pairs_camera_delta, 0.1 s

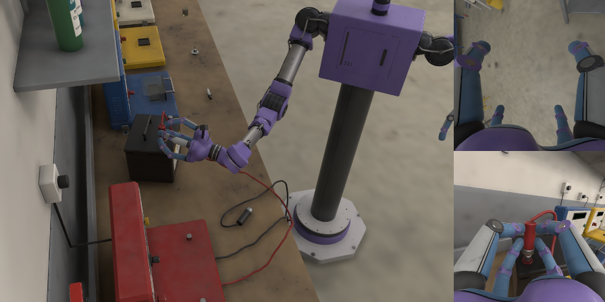R -223 -64 1638, -93 -35 13, 16 -7 98, 31, tips 0 -25 178, 27 3 178, 2 25 177, -28 -2 178. L 807 -41 1458, -4 99 15, -95 -8 30, 195, tips 0 110 179, 110 0 179, 0 -110 179, -110 0 179. Camera 1355, 3 -71 -70

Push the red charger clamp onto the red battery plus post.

R: position x=+0 y=+3 z=+4 rotation rx=+0.1 ry=-0.1 rz=+0.0 grip=-15 thumb thumb_x=+0 thumb_y=+3 thumb_z=-1 index index_x=-7 index_y=-3 index_z=-3 middle middle_x=-2 middle_y=-6 middle_z=-2 ring ring_x=+8 ring_y=+2 ring_z=-4 | L: position x=+0 y=+0 z=+0
